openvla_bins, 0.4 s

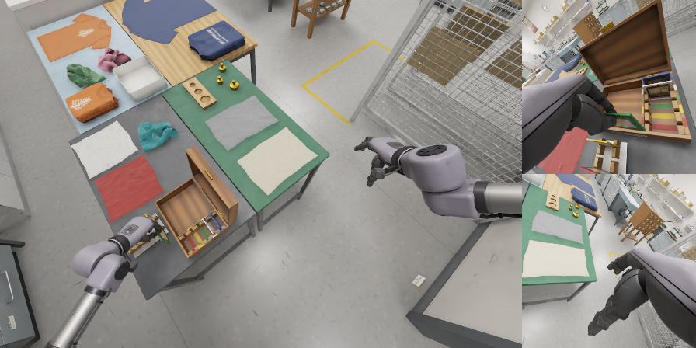R 310 -28 599, 0 41 91, -3 -91 41, 96, tips 15 -12 123, 26 105 124, 5 106 125, -16 106 122, -40 102 103. L -388 215 755, 7 35 93, -32 89 -31, 0, tips 14 -39 124, 21 -51 125, 5 -45 62, -12 -43 56, -28 -40 51. Base. Camera 1772, 0 -41 -91

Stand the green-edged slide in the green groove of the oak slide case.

128 128 128 128 128 128 255 128 128 128 128 128 128 128 128 128 128 128 128 128 128 128 177 123 136 128 128 130 0 129 127 128 128 128 128 128 128 128 128 128 128 128 128 128 128 128 128
